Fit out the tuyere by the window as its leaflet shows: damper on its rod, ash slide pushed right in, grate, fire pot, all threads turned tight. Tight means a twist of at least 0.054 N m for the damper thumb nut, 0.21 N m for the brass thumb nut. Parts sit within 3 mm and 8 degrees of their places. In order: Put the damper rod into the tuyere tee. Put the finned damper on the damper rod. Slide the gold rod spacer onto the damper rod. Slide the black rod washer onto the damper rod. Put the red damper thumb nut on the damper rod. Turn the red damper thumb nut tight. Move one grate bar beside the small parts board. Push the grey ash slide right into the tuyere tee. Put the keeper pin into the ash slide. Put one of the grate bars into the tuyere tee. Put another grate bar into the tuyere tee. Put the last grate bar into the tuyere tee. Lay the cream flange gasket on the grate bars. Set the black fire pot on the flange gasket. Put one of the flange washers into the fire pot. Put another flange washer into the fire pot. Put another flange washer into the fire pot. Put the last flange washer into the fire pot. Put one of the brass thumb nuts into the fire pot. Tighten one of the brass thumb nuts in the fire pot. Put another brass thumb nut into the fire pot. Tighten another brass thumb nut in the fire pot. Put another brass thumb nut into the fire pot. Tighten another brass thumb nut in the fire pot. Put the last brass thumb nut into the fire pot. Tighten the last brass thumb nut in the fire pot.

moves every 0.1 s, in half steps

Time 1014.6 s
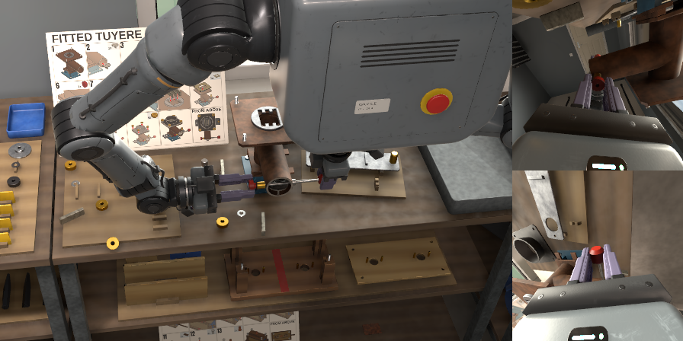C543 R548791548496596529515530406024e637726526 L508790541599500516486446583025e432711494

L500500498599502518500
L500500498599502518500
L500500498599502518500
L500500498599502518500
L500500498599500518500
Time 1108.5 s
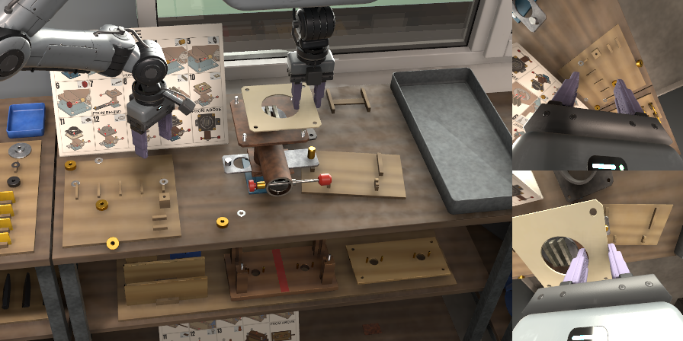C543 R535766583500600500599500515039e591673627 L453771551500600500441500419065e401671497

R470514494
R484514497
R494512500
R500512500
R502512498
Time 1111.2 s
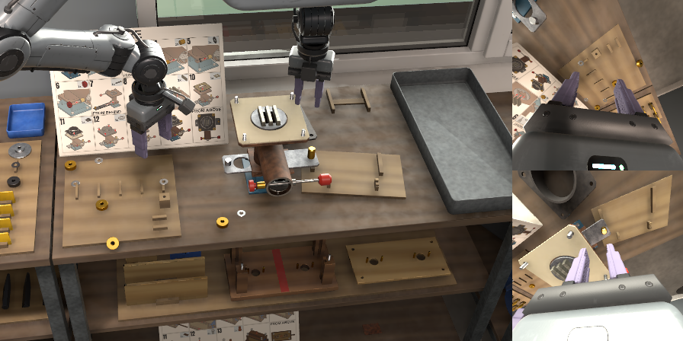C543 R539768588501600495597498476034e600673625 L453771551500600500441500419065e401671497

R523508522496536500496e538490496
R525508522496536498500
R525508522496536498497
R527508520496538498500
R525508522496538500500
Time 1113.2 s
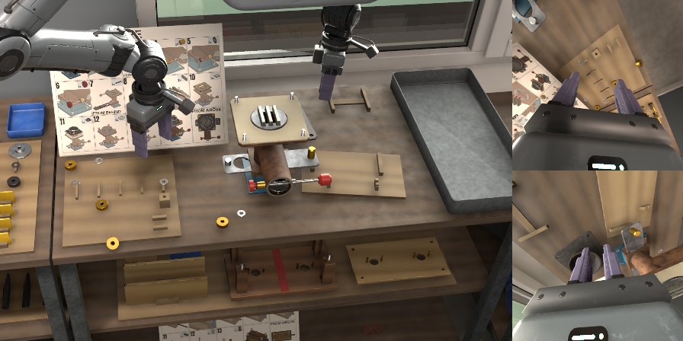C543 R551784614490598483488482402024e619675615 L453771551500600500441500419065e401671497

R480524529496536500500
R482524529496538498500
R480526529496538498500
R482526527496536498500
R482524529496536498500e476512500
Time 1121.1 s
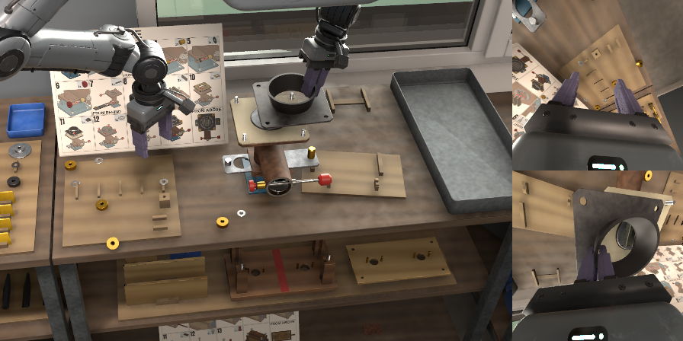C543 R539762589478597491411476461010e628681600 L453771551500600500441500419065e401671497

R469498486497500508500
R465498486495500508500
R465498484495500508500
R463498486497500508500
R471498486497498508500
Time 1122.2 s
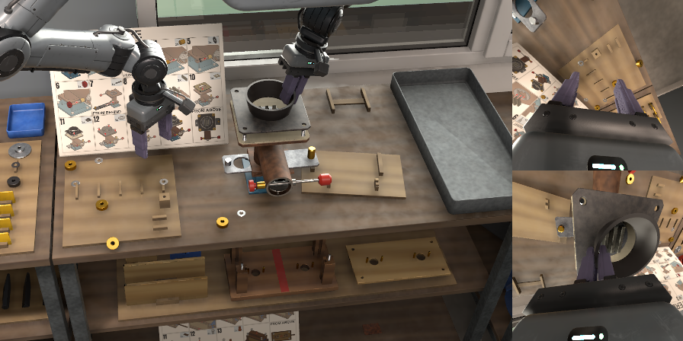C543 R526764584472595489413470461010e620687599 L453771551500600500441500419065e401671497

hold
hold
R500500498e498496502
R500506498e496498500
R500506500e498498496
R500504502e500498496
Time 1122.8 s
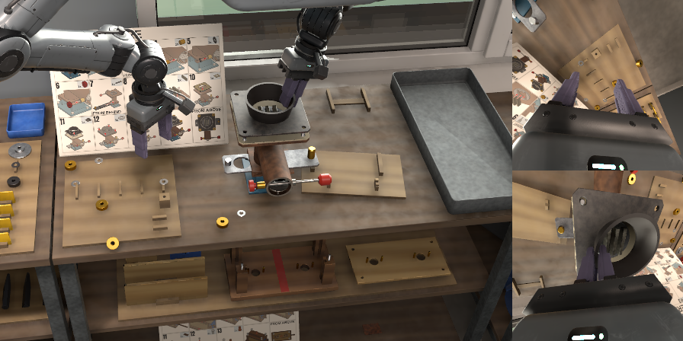C543 R526766584473596489413471461010e620687599 L453771551500600500441500419065e401671496

R500506500e500498494
R500510500e500498494
R500512500
R500510500
R500502500
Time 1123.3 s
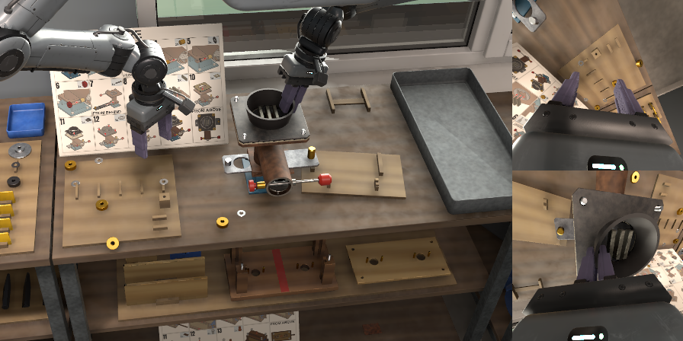C543 R526771584473596489413470461010e620688598 L453771551500600500441500419065e401671497

hold
hold
R498502500500500500510
R498502500500500500508
hold
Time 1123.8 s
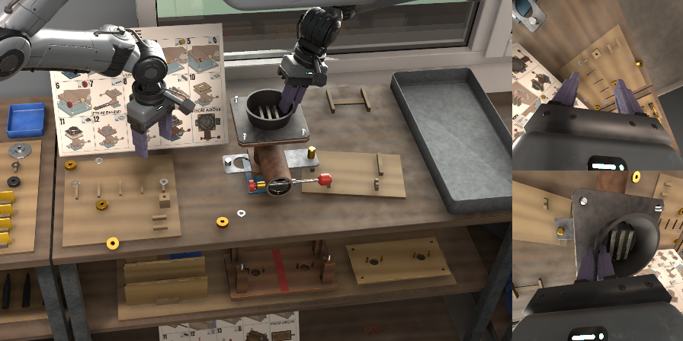C543 R526771584473596489413471461017e620688598 L453772551500600500441500419065e401671497

hold
R502502500
hold
hold
hold
R506488500 L490506503500502500497
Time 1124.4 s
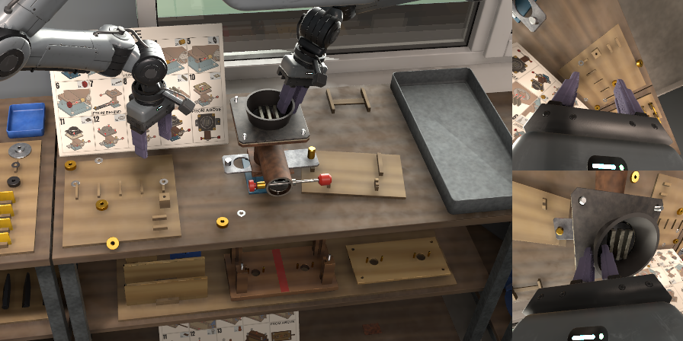C543 R526771584472595489413470461017e620688598 L453771551500600500441500419065e401671497

R512472503 L474514506500508500491
R518462503500500498500 L453526513500514500500
R530462500500500496500 L435538516500518500483
R550468495502500494500 L425544517500522500500
R573476491505500490500 L420544521500524500490
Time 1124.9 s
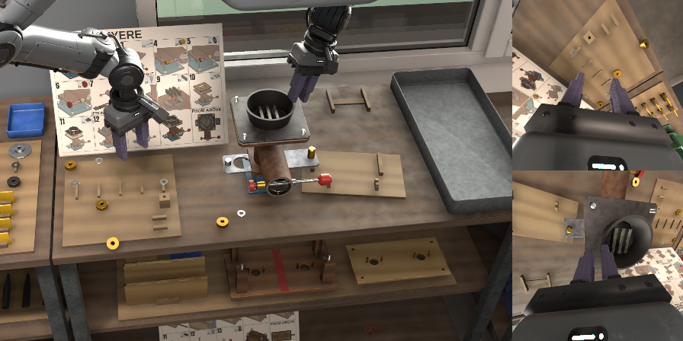C543 R533762584475596490412473461018e626683599 L439780555500600500430500429048e397669501

R589484486505500488500 L420546521500524500500
R597494482505500486500e561456480 L418546521500524500495e484500531
R603508481507500484500e564452472 L421546519500524500500
R601520481507500484500e562452466 L420546521500524500500
R602528479505500486500 L427544517500522500500
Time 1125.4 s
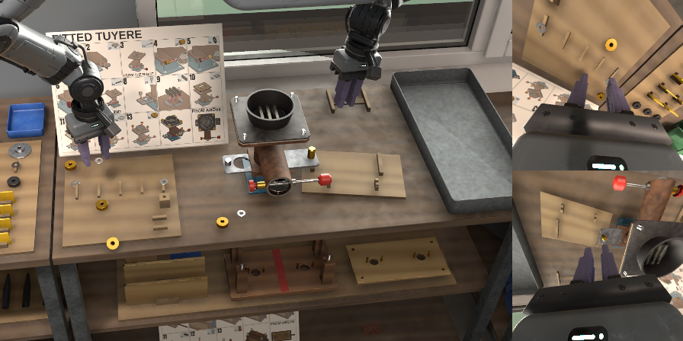C543 R560762579488599495409487460018e643671592 L417793561500600500415500447036e394670510

R599534482505500486500 L435542516500518500500
R591536484505500486500 L445540514500516500500
R575532487505500490500 L453538513500514500500
R553524491504500494500 L474532506
R532516494502500496500 L492524501500502502500
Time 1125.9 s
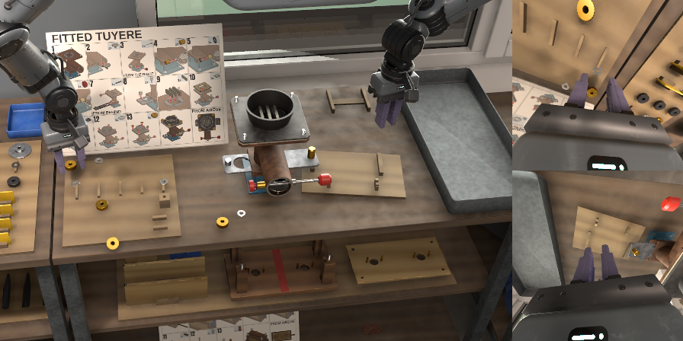C543 R581770574498600499409498459018e653661583 L403803565501600500409500459036e396676516

R516508497 L498512500
hold
hold
L500500500
hold
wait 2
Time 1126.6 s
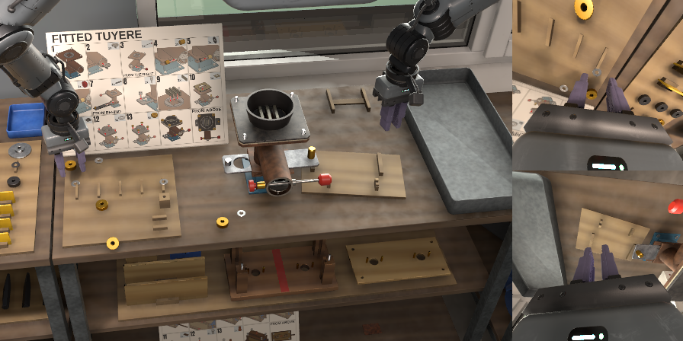C543 R584772574499600499409499460018e654660582 L403805565500600500409500459036e397677516

L500510500500500500492
L502522500
L504534500
L502538500502500500500
L502532498
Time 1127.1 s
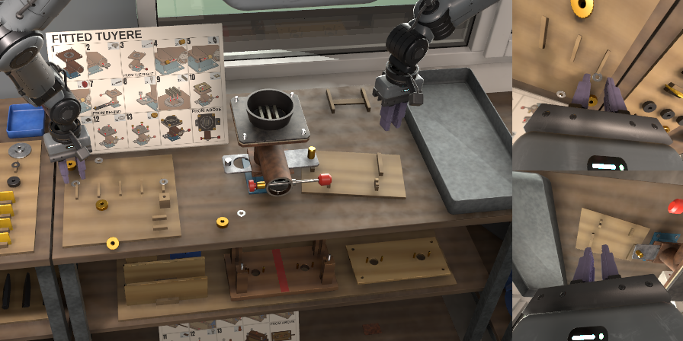C543 R584772574499600499409499459018e654661582 L403812565500600500409500459028e400682518

L502520500
L500514502
L498512500
hold
L502502500
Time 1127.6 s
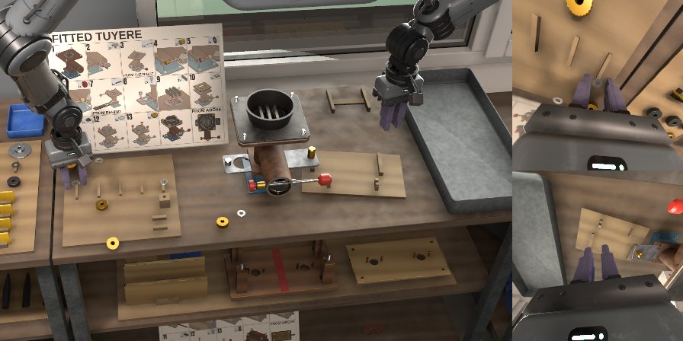C543 R584772574499600499409499459018e654660582 L403816565500600500409500459028e403685520

hold
hold
L500502500500500498472
hold
hold
hold
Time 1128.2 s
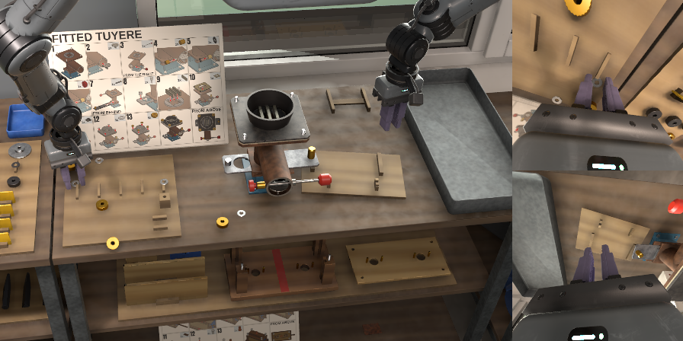C543 R584772574499600499409499459018e654661582 L403816564500600500409500459023e403685520

hold
L504502500
hold
hold
L502486500
L506470498
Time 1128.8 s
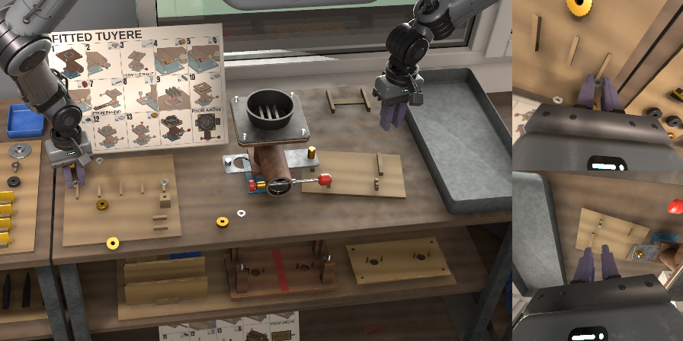C543 R585772574499600499409499459018e654661582 L404815565501600500409501459018e402684519

L514462495500494500500
L532462494500490500500
R500500500502500498500 L549462491500486500500
L559462490500482500500
R500500498500500500500 L575460485500478500500e500486472
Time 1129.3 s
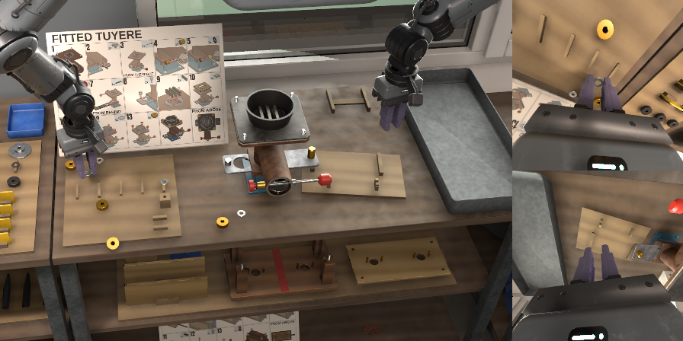C543 R584772574500600500409500459018e653661582 L412805563500600501413500451018e399678512

L589454486500476500500
L593452486500474500500
L595454488500472500500
L596454496500474500500
L596452504500476500500
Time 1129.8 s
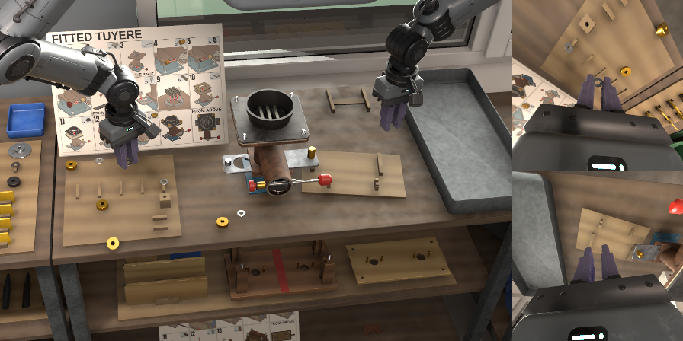C543 R584772574500600500409500459018e654661582 L439791559500600501429500430018e403678503

L593452516500478500500
L591454526500480500500e549538493
L590454536500482498500e560546498
L585454544500484498500e580554499
L581454553500486500500e602562503
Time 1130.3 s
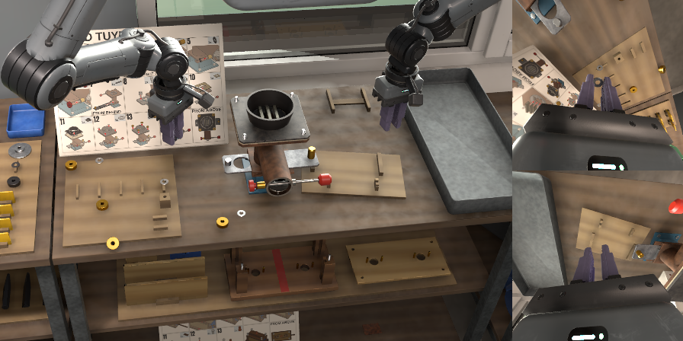C543 R584772574500600500409500460018e654661582 L464778566500600501443501418018e419689500

L576456561500488500500e622562510
L574458565500490500500e627554520
L572460567500492502500e614542535
L568462567500492502500e591534544
L562466562500492500500
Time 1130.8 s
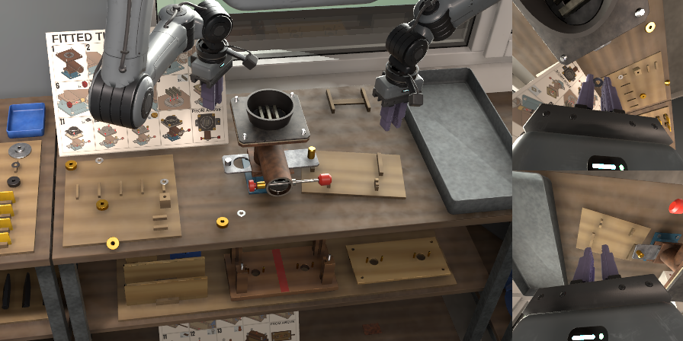C543 R585772574500600500409500460018e654661582 L485766584500600501452500412018e450703506

L556474556500494500500
L549484547500496500500
L530502530
L513518513500498500500
L502514502
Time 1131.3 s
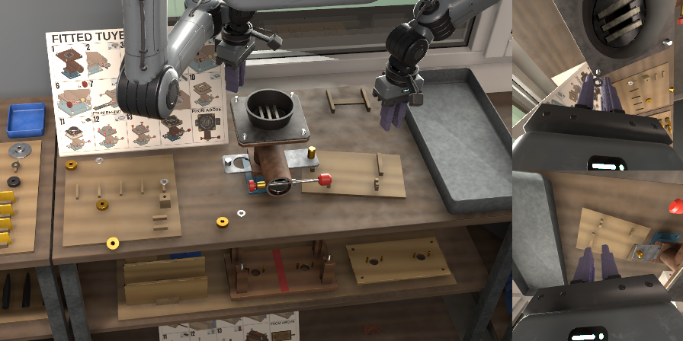C543 R584772574500600500409500459018e654661582 L496764594500600500455500411018e457707517

L500504500
hold
hold
hold
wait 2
L502512498
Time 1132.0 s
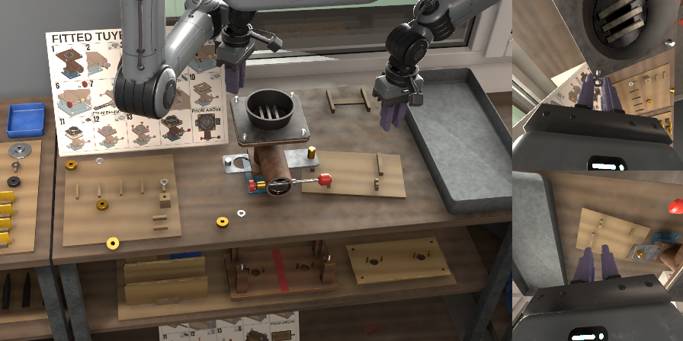C543 R584772574500600500409500460018e654661582 L496765594500600500455500410018e457707517

L504524494
L502524496502500502500
L502516498
L500510500
L500506500
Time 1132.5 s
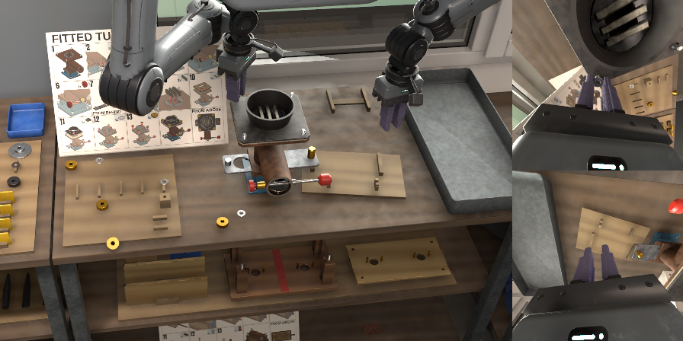C543 R584772574500600500409500459018e654661582 L497770593499600501455500410018e450707520

L502504500
L502504498
L500506500
L500506500
L500508500
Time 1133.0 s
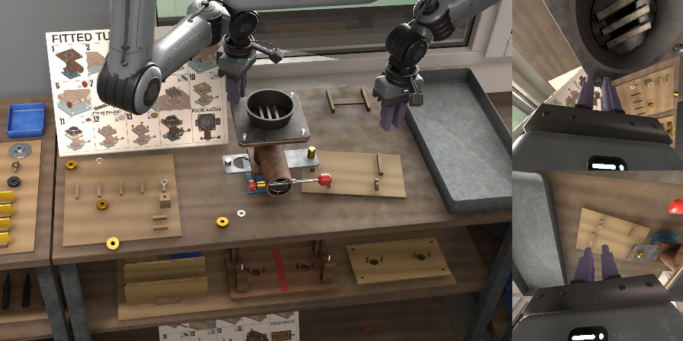C543 R584772574500600500409500460018e654661582 L497771593499600501455501410018e449707521

L500510500
L498506500
hold
L500500500
hold
L500500500500500500510
L500500500500500500508
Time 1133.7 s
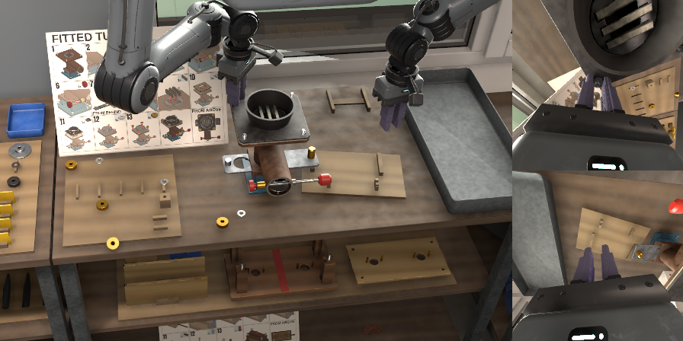C543 R584772574500600500409500460018e654661582 L497772593499600501455501410018e448707522

hold
hold
hold
hold
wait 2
L500484500
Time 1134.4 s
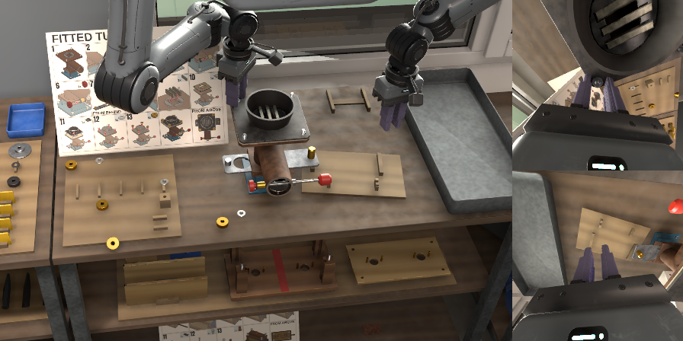C543 R584772574500600500409500460018e654661582 L497772593499600501455500411026e448707522

L496470498500502500504
L479478485498510500500
L458492471498520500510
L439510458500530500500
L427526451500536500500
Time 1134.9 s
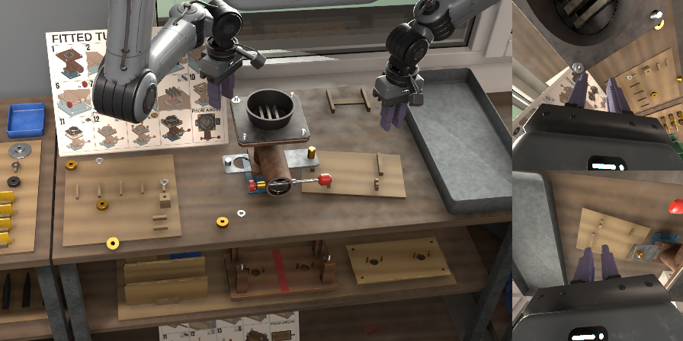C543 R585772574500600500409500460018e654661582 L486770586499600501440500420036e448705512

R498500500 L421540449500536500500e415474478
L425552451500536500500e377466504
L427562453498534500500e362454521
L431568453498532500500e378448526
L435572456500530498500e404452524
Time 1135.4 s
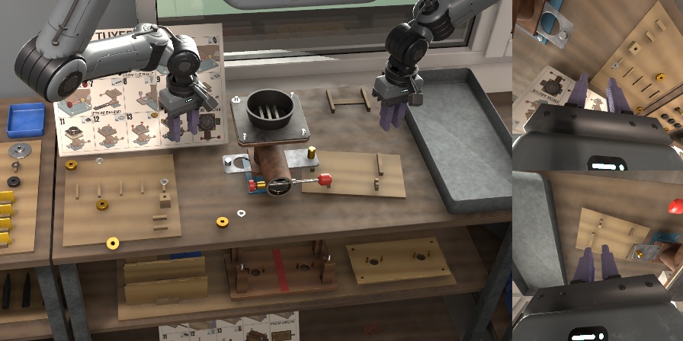C543 R584772574500600500409500459018e654661582 L466786573499600500417500444036e417694514

L440574460500528498500e435464520
L450568467500524500500
L462560475500518500500
L477546484500510500500
L492532493500504500500
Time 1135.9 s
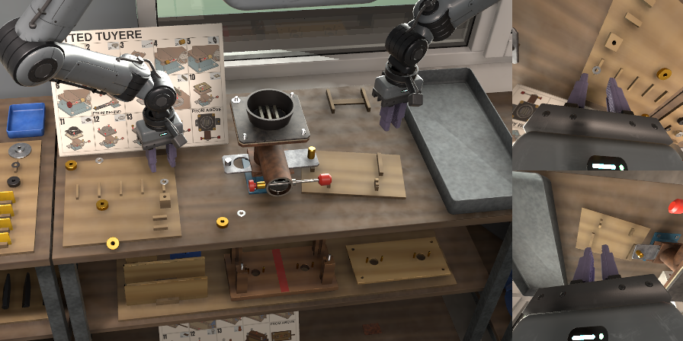C543 R584772574500600500409500460018e654661582 L455802566500600500409500459036e408689518

L500516498
hold
hold
hold
hold
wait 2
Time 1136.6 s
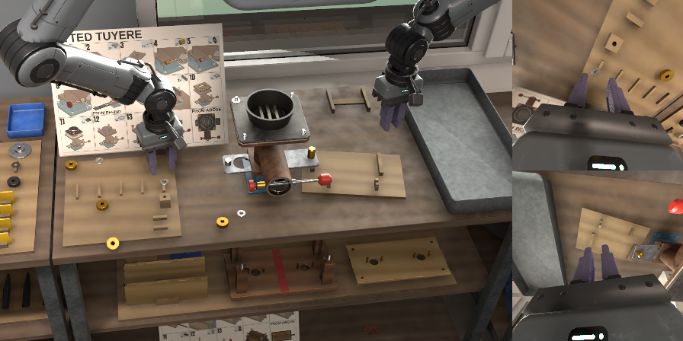C543 R584772574500600500409500459018e654661582 L455803566500600500409500459036e409689518

L502512500500500500492
L502524500
L504532502500500498500
L504536502
L504532500
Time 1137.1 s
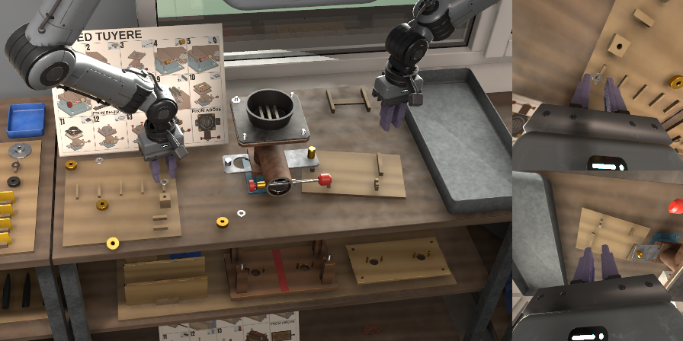C543 R584772574500600500409500460018e654661582 L456811566501600500409500459028e412692520

L502522500
L500516500
L498512500
L500506500
hold
hold
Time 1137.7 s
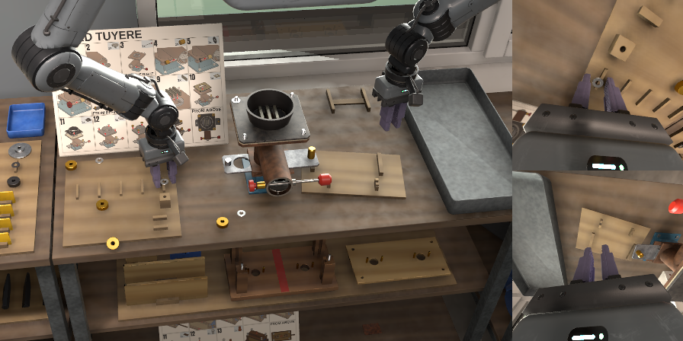C543 R584772574500600500409500459018e654661582 L456814566501600500409500459028e414694521

L500502500
L500502500500500500472
hold
hold
hold
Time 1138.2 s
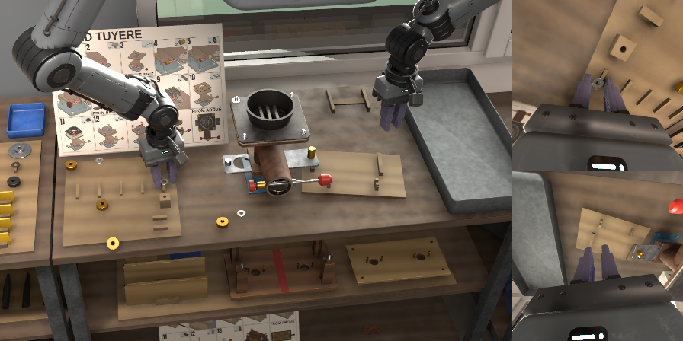C543 R584772574500600500409500459018e654661582 L456815566501600500409500459020e414694521

hold
hold
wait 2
L502486500
L504470500
L510458499500498500500
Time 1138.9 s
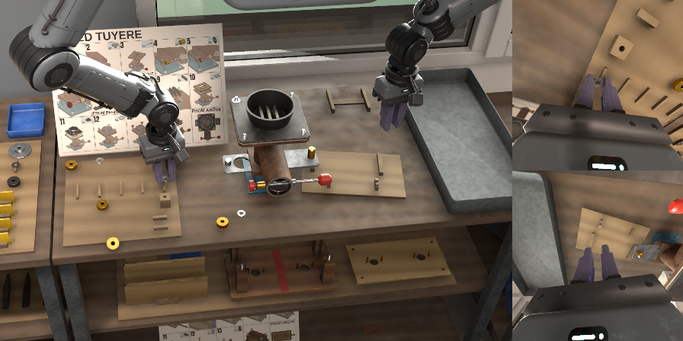C543 R584772574500600500409500459018e654661582 L456811566501600500409501459019e413693520

L520454497500494500500e487488489
L532454496500492500500
L540452497500492500500
L552442495500490500500
L563430494500486500500
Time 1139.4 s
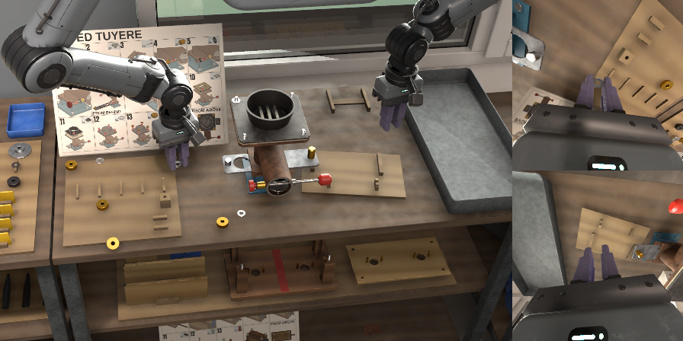C543 R584772574500600500409500460018e654661582 L466797565501600500412501452019e412691515

L569426494500484500500
L573424493500484500500
L575424493498484502500
L573426493498484502500
L571430495500484500500
